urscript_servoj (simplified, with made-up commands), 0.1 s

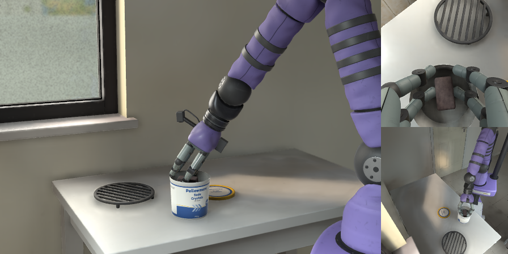R joints 11 14 -2 129 52 14 19, 530 -54 101, 50 8 -86, 17 -99 0, 24, tips 19 -20 146, 18 20 147, -18 19 147, -18 -20 147. Torso joints 431. Camera -22 1054 501, 42 -88 -22, -90 -43 1
servoj([0.1885, 0.2367, -0.0265, 2.2545, 0.9109, 0.2461, 0.3382])
rq_move(207)
set_thumb([0.019, -0.020, 0.146])
set_index([0.018, 0.020, 0.147])
set_middle([-0.018, 0.019, 0.147])
set_ring([-0.018, -0.020, 0.147])
set_torso([0.431])

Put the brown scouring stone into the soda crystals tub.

servoj([0.1867, 0.2374, -0.0273, 2.2539, 0.9093, 0.2461, 0.3403])
rq_move(165)
set_thumb([0.019, -0.034, 0.145])
set_index([0.018, 0.028, 0.147])
set_middle([-0.018, 0.011, 0.141])
set_ring([-0.018, -0.012, 0.141])
